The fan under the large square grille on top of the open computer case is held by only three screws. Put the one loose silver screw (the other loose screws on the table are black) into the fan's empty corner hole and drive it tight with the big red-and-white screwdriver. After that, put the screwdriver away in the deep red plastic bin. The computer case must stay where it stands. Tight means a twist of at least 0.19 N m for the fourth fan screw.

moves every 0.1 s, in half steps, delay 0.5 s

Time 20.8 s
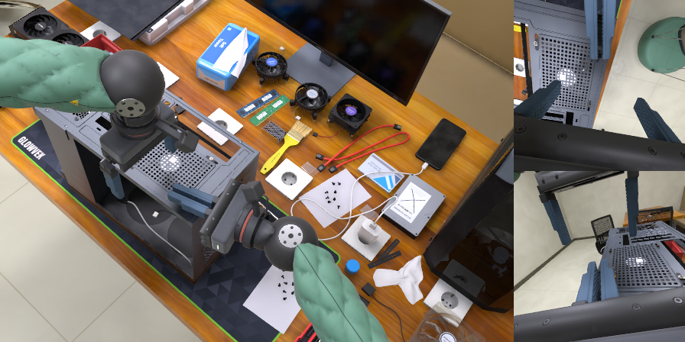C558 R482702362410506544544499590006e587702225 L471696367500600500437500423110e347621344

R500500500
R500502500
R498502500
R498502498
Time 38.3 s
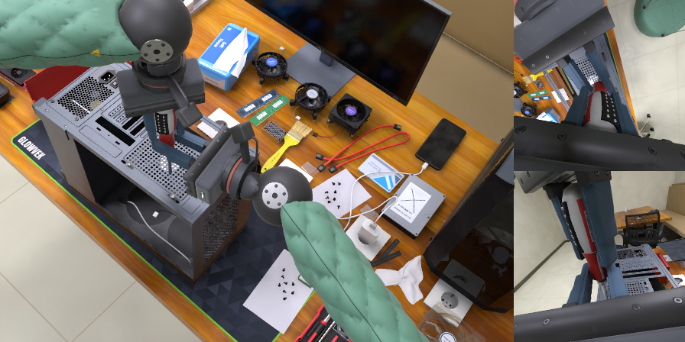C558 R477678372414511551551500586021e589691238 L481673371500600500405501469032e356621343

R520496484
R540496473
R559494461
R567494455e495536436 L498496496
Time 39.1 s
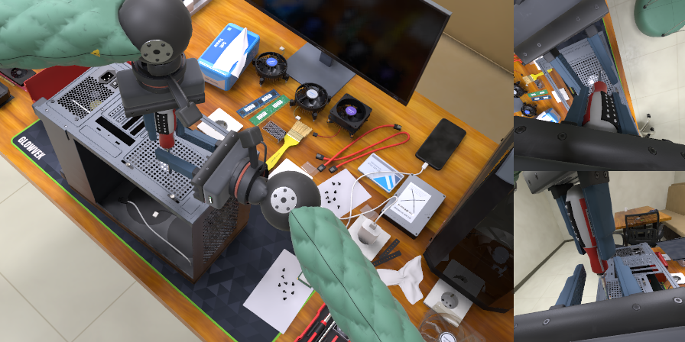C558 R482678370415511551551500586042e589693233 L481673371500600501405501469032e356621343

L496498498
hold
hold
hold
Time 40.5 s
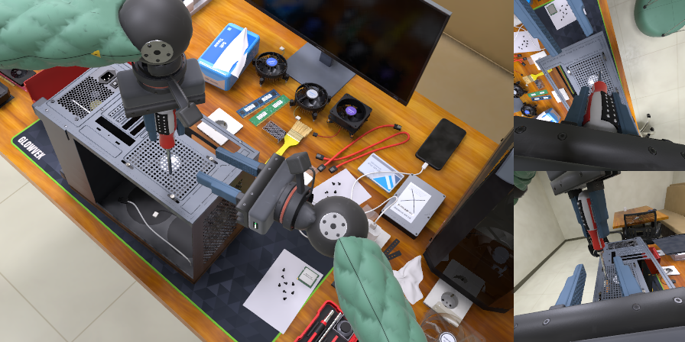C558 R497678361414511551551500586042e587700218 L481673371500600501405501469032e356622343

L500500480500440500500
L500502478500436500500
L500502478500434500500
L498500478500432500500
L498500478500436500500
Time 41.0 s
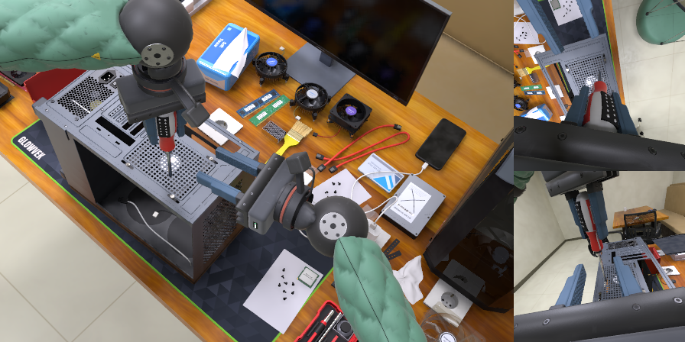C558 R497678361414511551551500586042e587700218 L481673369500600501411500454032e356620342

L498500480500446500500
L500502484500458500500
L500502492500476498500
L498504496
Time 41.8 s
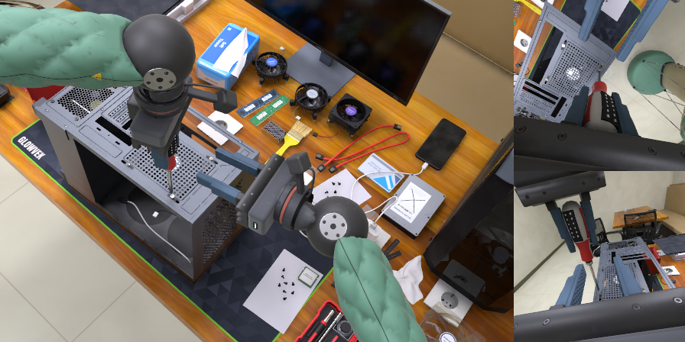C558 R497678360414511551551500586042e587700218 L481676362500600501473500404032e357609334

hold
L498500498
L498506498
L498514498
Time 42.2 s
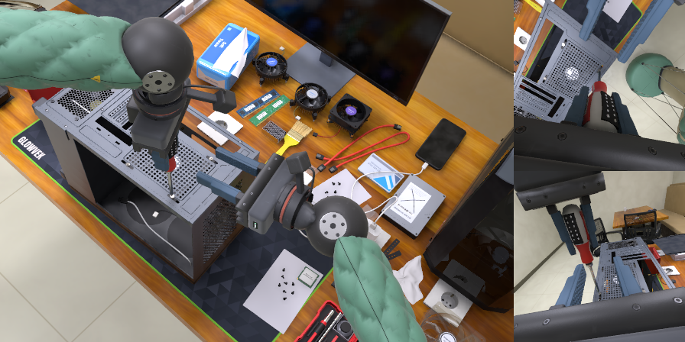C558 R497678361414511551551500586042e587700218 L481677362500600500475500403032e357609334

L498518498
L498516498
L498514498500502500500
L498512498500514500500
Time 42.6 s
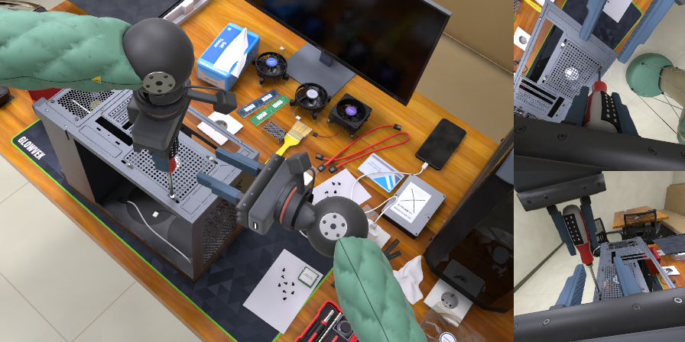C558 R497678361414511551551500586042e587700218 L481677362500600500475500403032e357609334

L498512498500528502500
L498512498500538502500
L498512498500544500500
L498512500500544500500
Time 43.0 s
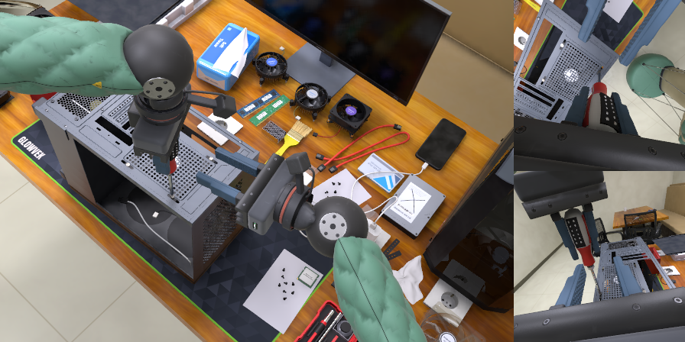C558 R497678360414511551551500586042e587700218 L482679362500600501475501403031e357610335

L498512500500540500500
L498510498500526500500
L498510498502512500500
L498512498502504500500
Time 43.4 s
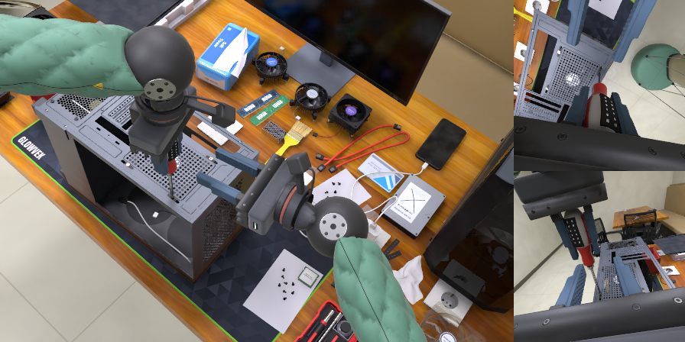C558 R497678360414511551551500586042e587700218 L482679362500600501456501410031e357612336

hold
hold
L498512498500546500490
L498512498500592500500
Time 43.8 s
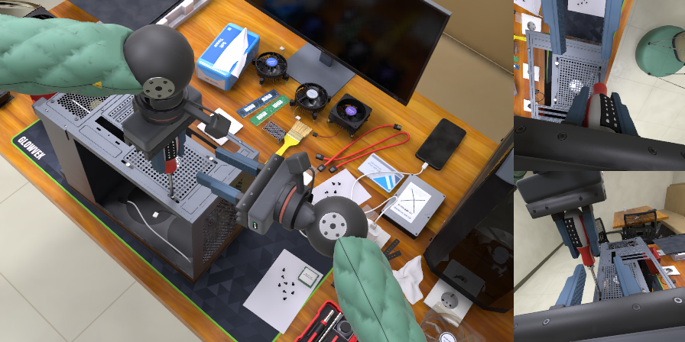C558 R497678361414511551551500586042e587700218 L482679362500600500437500422031e357616339

L498512498500614500500
L498512498500618500500
L498512498500620498500
L500512498500616498500
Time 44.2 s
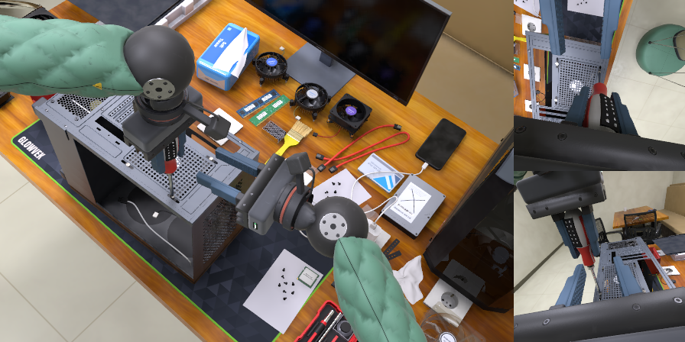C558 R497678360414511551551500586042e587700218 L482679362500600501435501424031e357616339

L500512498500616500500
L500512498500618500500
L500512498500618498500
L498512498500618498500
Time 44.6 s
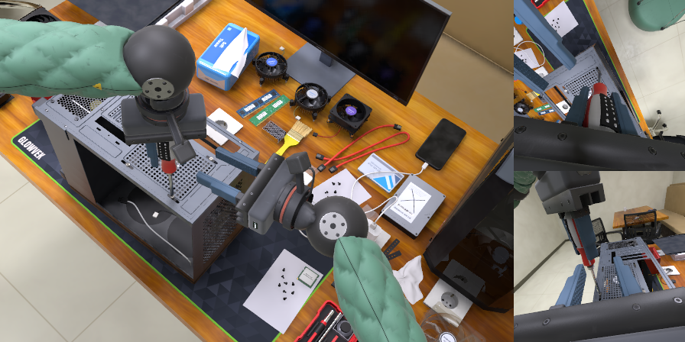C558 R497678361414511551551500586042e587700218 L482680362500600500400500494031e356624344

L498512496500618498500
L500512496500618498500
L500512496500616500500
L500512496500616500500
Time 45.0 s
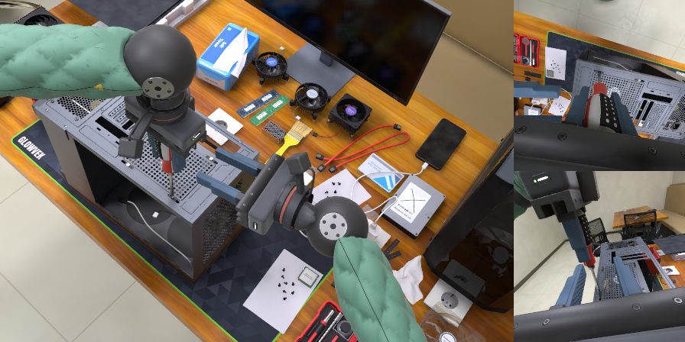C558 R497678360414511551551500586042e587700218 L482680362500600500428500569031e356634348

L500512496500618498500
L498512496500620498500
L498512498498616500500
L498512498498618500500
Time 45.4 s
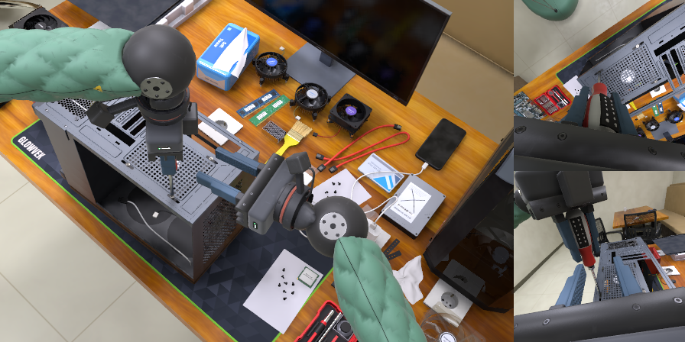C558 R497678361414511551551500586042e587700218 L482680362500600500501500600031e357642351

L498512496500616500500
L498512496500618500500
L498512498500616500500
L498512498498612500500
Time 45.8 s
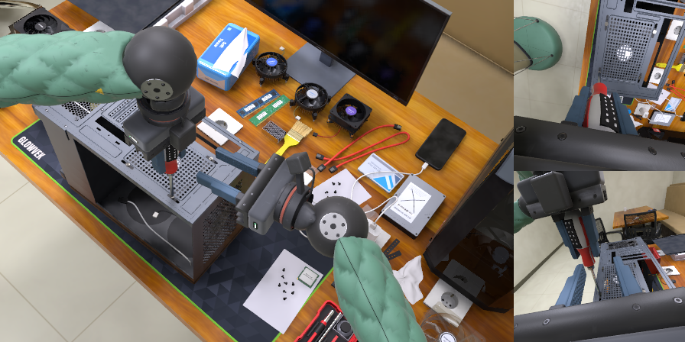C558 R497678361414511551551500586042e587700218 L482680362500600500575500566031e358648353

L498512498498572500500
L498508498e508508500
L498496496500492500500e504474492
L498484496500466498500e502454488
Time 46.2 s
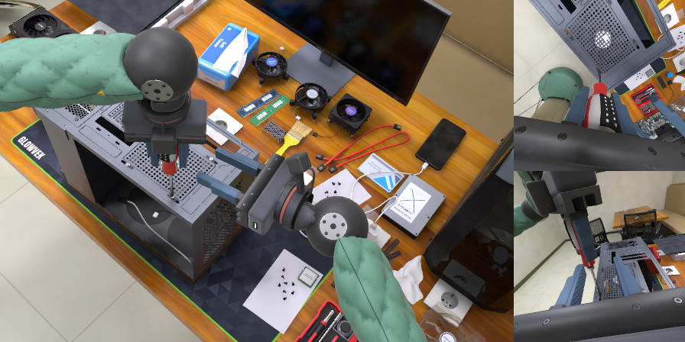C558 R497678361414511551551500586042e587700218 L482680362499600501600501491031e359652354

L498482496500432498500e504454486
R496494496 L496482496500402498500
L496492496500388500500
L498494498500386500500
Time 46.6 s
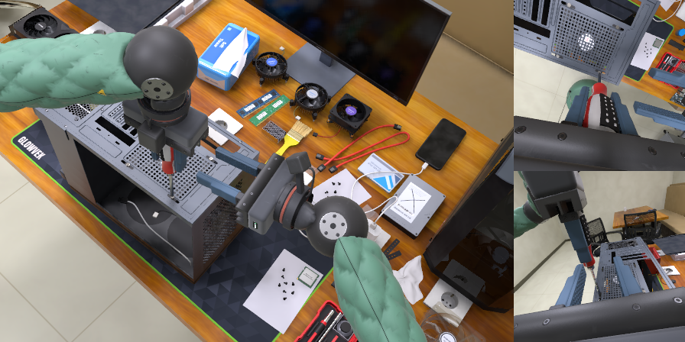C558 R497678361414511551551500586042e587700218 L482680362499600500588501452031e360655355

L498496498500384500500
L498496498500384500500
L498496498500384500500
L498496498500386498500
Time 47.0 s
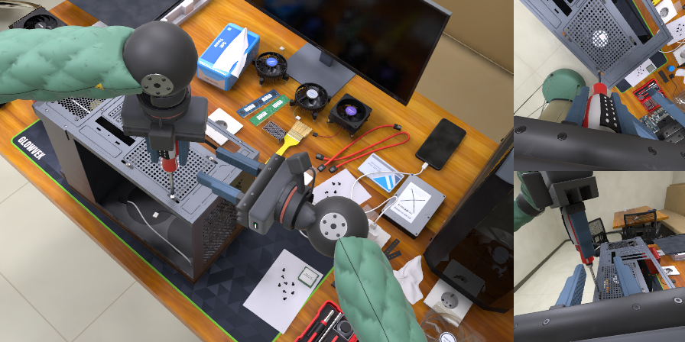C558 R497678361414511551551500586042e587701218 L482678362500600500600500504031e358645352

L498496498500382498500
L496498498500380500500e510462482
L496496498500380500500
L498496498500378500500
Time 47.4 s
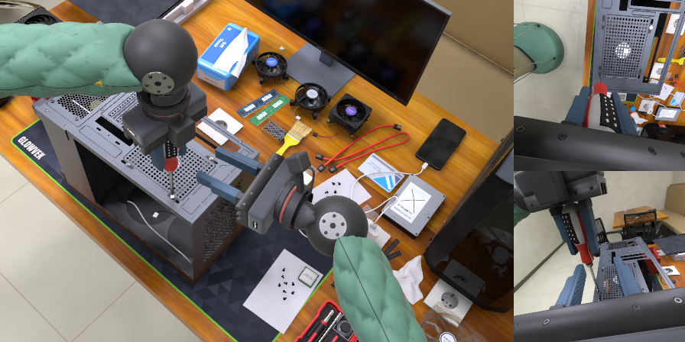C558 R497678361414511551551500586042e587700218 L482678362500600499565501576031e357639350

L496496498500386500500
L496496498500392500500e516478484
L496496498502394500500
L496496498500390500500
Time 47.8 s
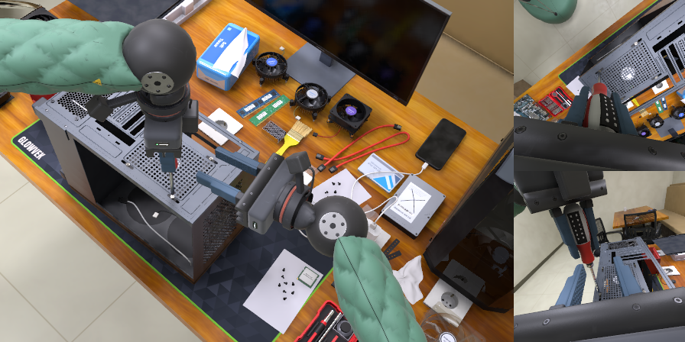C558 R497678361414511551551500586042e587700218 L482678362500600499485501599031e356631347

L498496498500382500500
L498496496500380500500
L498496496500380500500
L496496496500380500500
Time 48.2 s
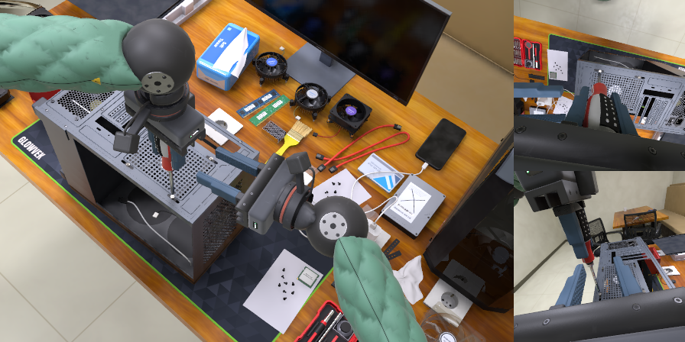C558 R497678361414511551551500586042e587700218 L482678362501600500419501558031e355622343

L496498496500378500500
L496498496500378500500
L498500496500394500500
L498498498500438500500
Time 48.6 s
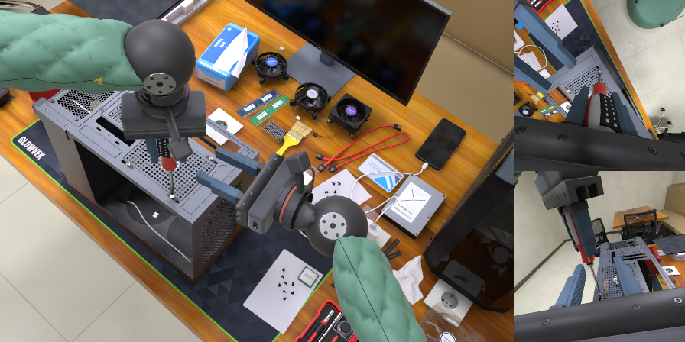C558 R497678361414511551551500586042e587700218 L482678362500600500402500478031e357613337

L498498498500478500500
hold
L496496498
hold
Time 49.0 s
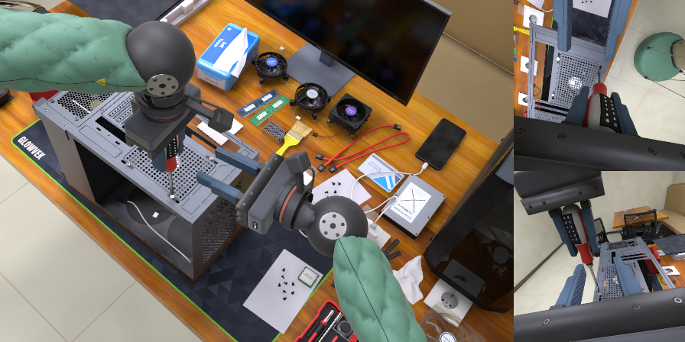C558 R497678361414511551551500586042e587700218 L482678362500600500453500412031e360602329

hold
hold
L498496496
hold
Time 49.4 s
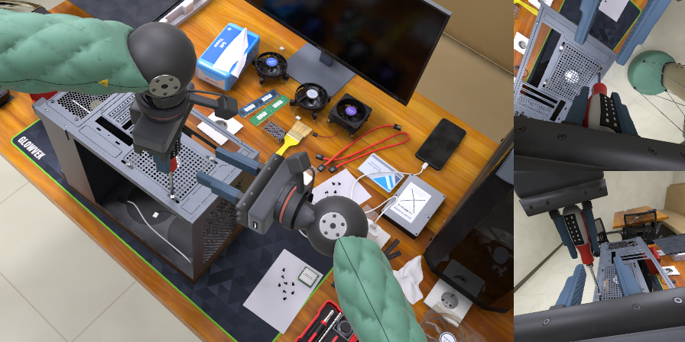C558 R497678361414511551551500586042e587700218 L482678362500600500470500405031e362599325

hold
L496500498
L496504500
L496508500
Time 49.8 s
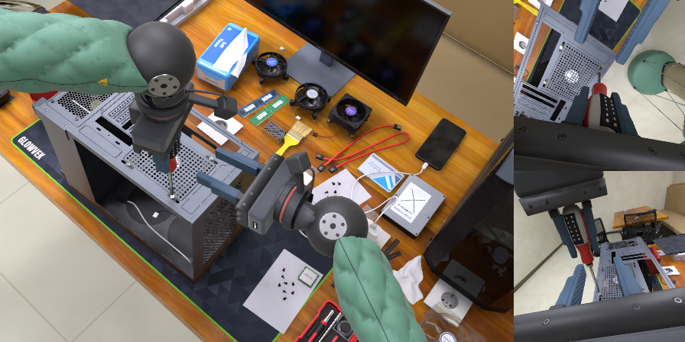C558 R497678361414511551551500586042e587700218 L482678362500600500470500405031e361599325

L496508498502502500500
L498508498502510500500
L496508498502520500500
L496508500500528500500
L496510500500532500500
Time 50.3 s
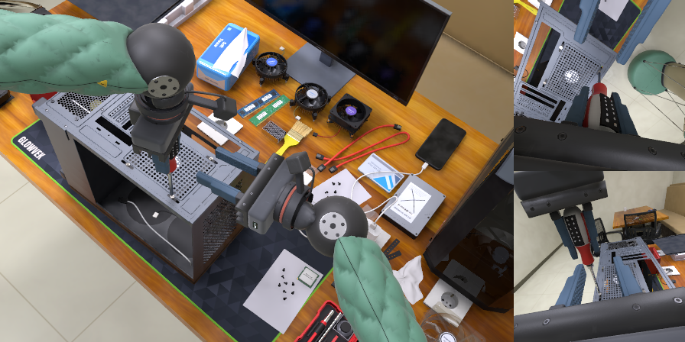C558 R497678361414511551551500586042e587700218 L482679362500600500470500405031e361599326

L498510500500534502500
L498510498500532502500
L498510498500522502500
hold
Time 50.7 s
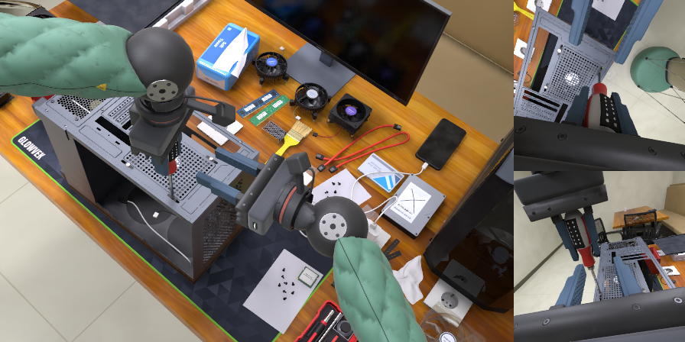C558 R497678360414511551551500586042e587700218 L482680362501600501461501408031e361600327

hold
L498510498502548500500
L498510498502594500500
L496510498500616500500
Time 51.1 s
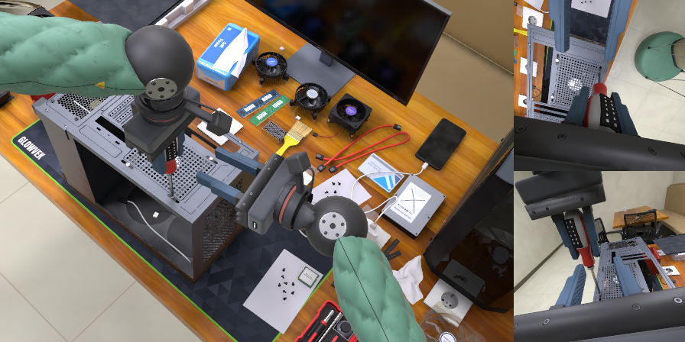C558 R497678361414511551551500586042e587700218 L482680362501600500442501418031e360604330

L498510500500616500500
L498510498500620500500
L498510498502618500500
L498510498502618500500
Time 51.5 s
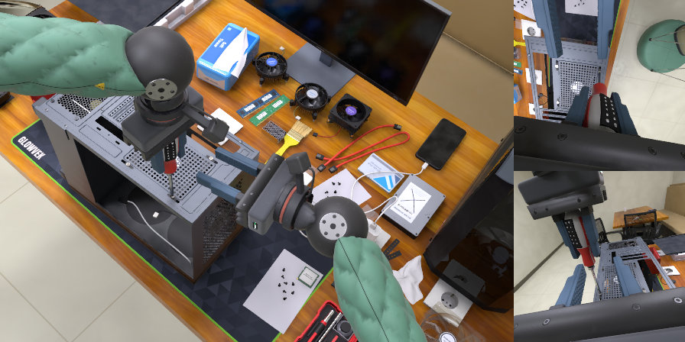C558 R497678360414511551551500586042e587700218 L482680362500600501425501434031e359605331

L498510498500618500500
L498510498500620500500
L498510498500620500500
L498510498500618500500e514552522
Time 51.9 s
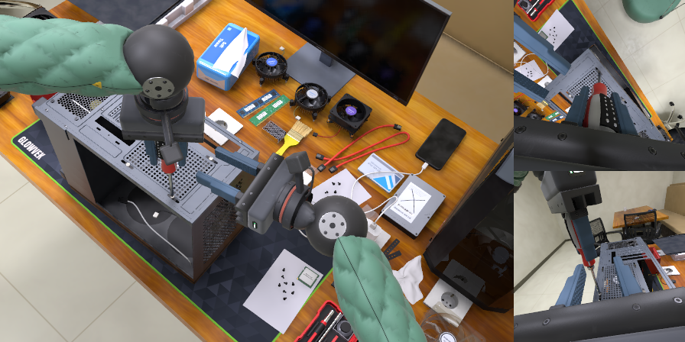C558 R497678361414511551551500586042e587700218 L482680362501600500401501511031e356617340

L498510496500620500500
L498510496500618500500
L498510496500618500500
L498510498500618500500
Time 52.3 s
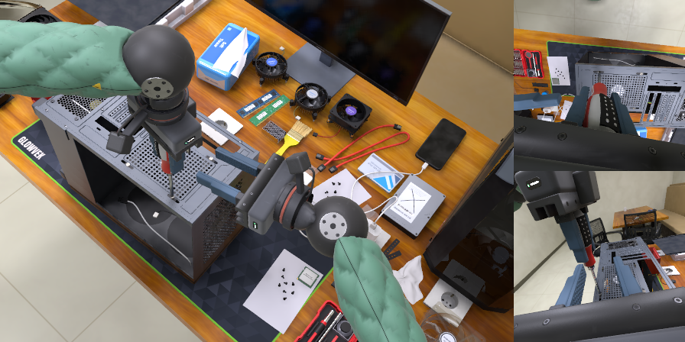C558 R497678361414511551551500586042e587700218 L482680362500600500440500580031e355627346

L498510496500620500500
L498510496500620500500
L498510496500618500500
L498510496500620502500
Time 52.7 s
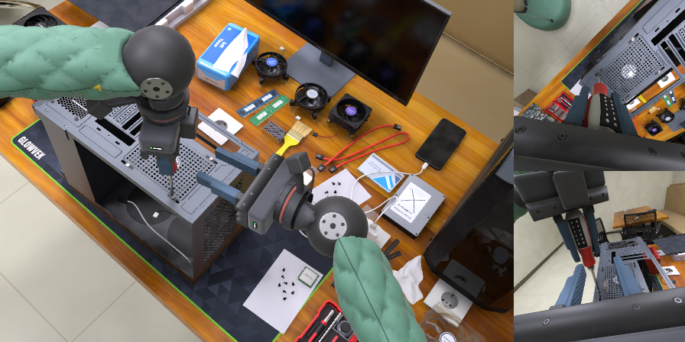C558 R497678361414511551551500586042e587700218 L482680362500600500519500598031e356635349

L498510496500620502500
L498510496500618502500
L498508498500610500500
L496510498500572500500
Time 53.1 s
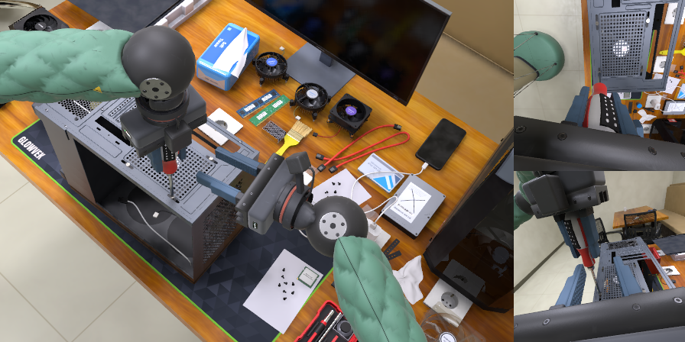C558 R497678361414511551551500586042e587700218 L482680362500600500586500552031e356643352

L496506498500526500500e512508500
L498494498500492500500e510474490
L498482498500468502500e510448482
L498480496500432500500e508444480
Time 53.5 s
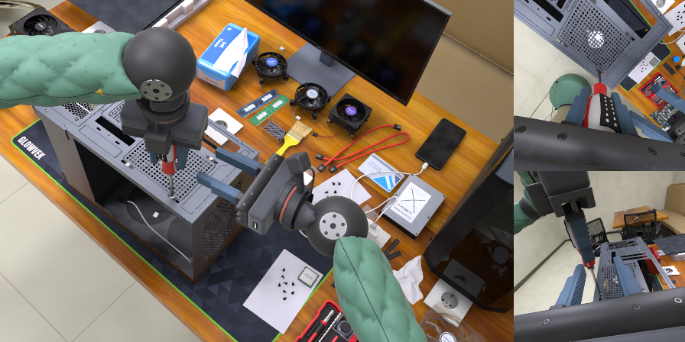C558 R497678361414511551551500586042e587700218 L482680362500600501596500471031e358649354

L498482496500402500500
L496492496500386500500
L496496498500384500500
L498498498500384498500
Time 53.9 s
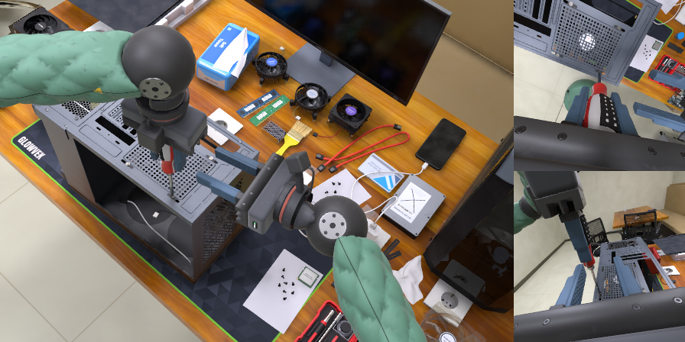C558 R497678361414511551551500586042e587700218 L482680362500600500590500457031e357649354

L498496498500386498500
L498496498500382500500
L498496498500380500500e514460480
L498496496500378500500
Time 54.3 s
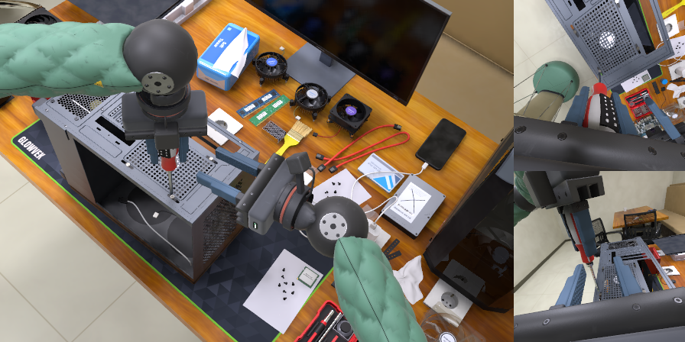C558 R497678361414511551551500586042e587700218 L482678362499600500597501525031e357638350

L496494498502378500500
L496496498502384500500e514478484
L496496498500392498500
L496498498500396498500
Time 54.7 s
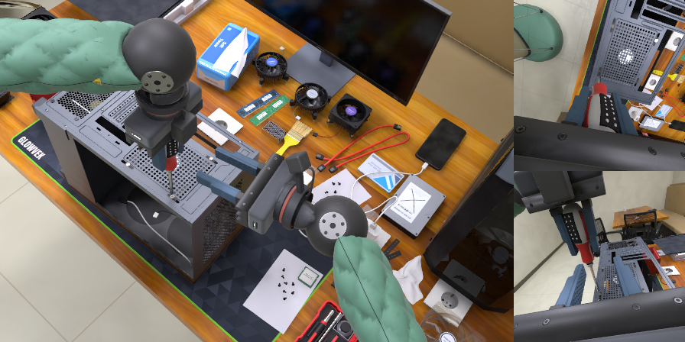C558 R497678361414511551551500586042e587700218 L482678362500600499547501588031e356632348

L496496498500390500500
L498496496500382500500
L498496496500380500500
L498496496500380500500
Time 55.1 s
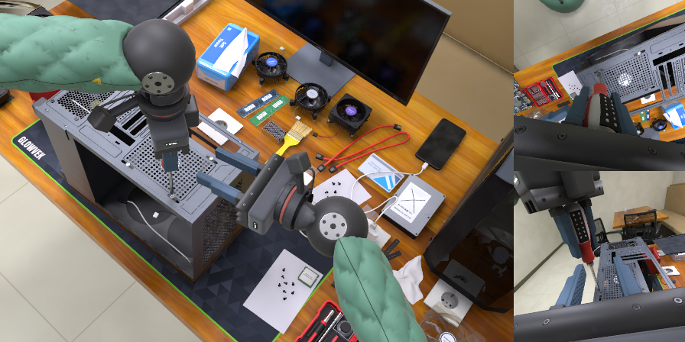C558 R497678361414511551551500586042e587700218 L482678362500600500465500594031e356622343

L496496496500380500500
L496496496500378500500e537454457
L498496496500380500500
L500496496500378500500
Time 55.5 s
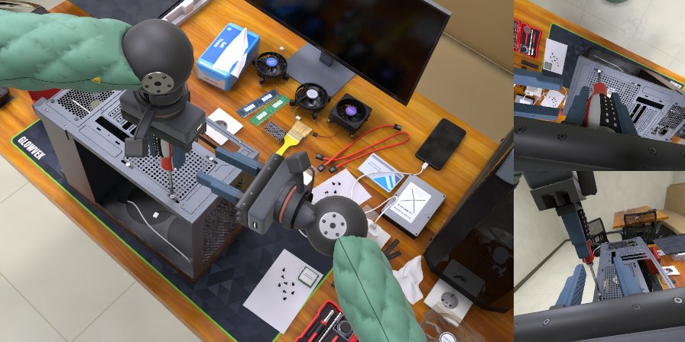C558 R497678361414511551551500586042e587700218 L482678362501600500408501539031e356614338

L498498498500380500500
L496498498500394500500
L496498498502442500500
hold
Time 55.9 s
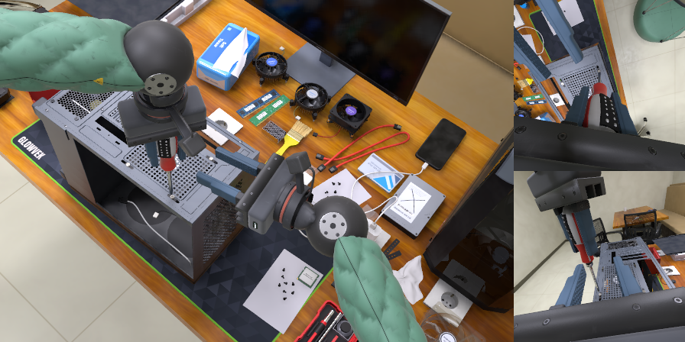C558 R497678361414511551551500586042e587700218 L481678362500600500411500455031e359603330

hold
hold
hold
hold
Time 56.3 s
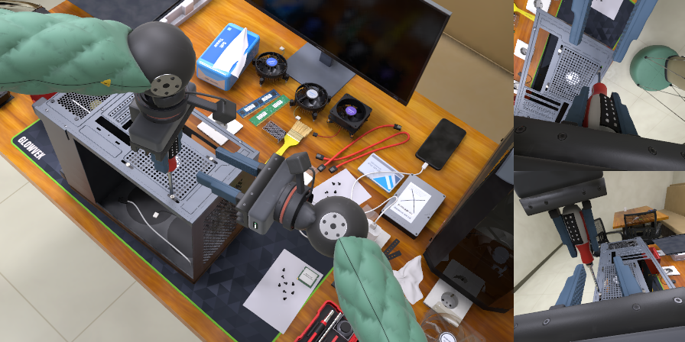C558 R497678361414511551551500586042e587700218 L482678362500600500468500405031e365593319

L500498496
hold
hold
hold
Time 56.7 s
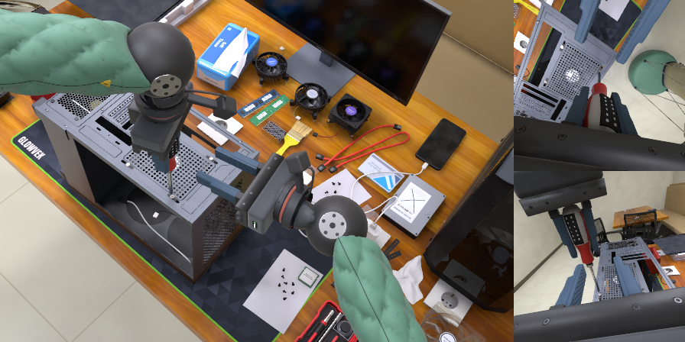C558 R497678361414511551551500586042e587700218 L481678362500600501470501405031e365592317

L496500498
L496504496
L496508496
L498508498500502500500
L498508498500510500500
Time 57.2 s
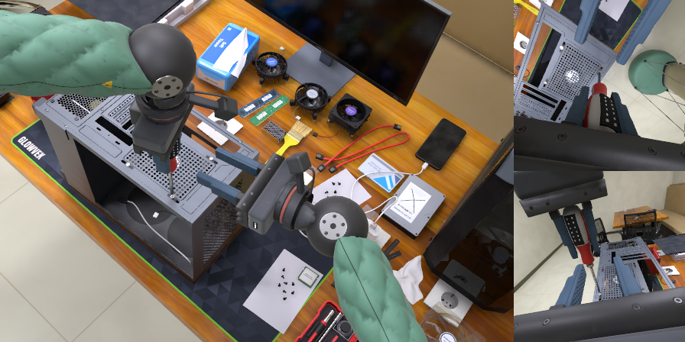C558 R497678361414511551551500586042e587700218 L482678362500600501470501405031e366592317

L496510498500520500500
L496510498500528500500
L498510498500532500500
L498510500500534502500
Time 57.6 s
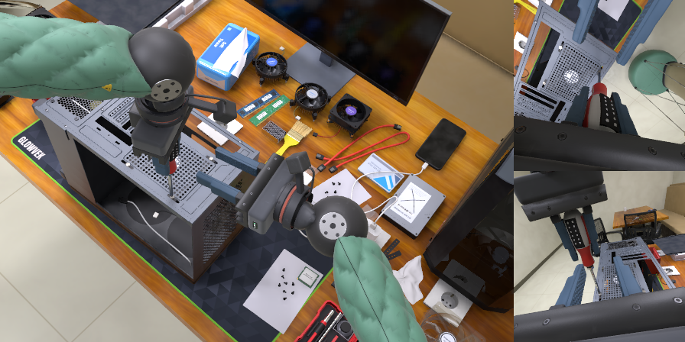C558 R497678361414511551551500586042e587700218 L482680362500600501470501405031e366592318

L498510498500532502500
L498510498500522500500
hold
hold
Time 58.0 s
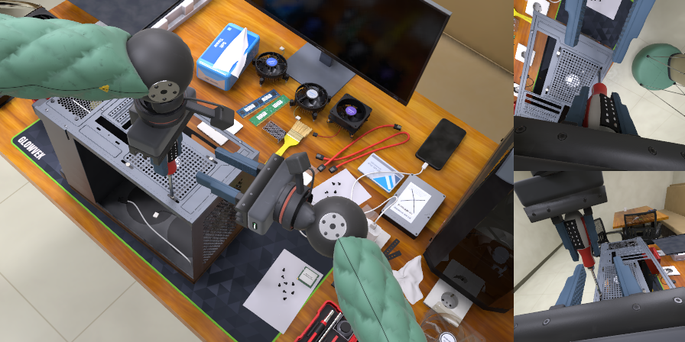C558 R497678360414511551551500586042e587700218 L482680362501600501456501410031e364594320

hold
hold
hold
L498510498500546502500
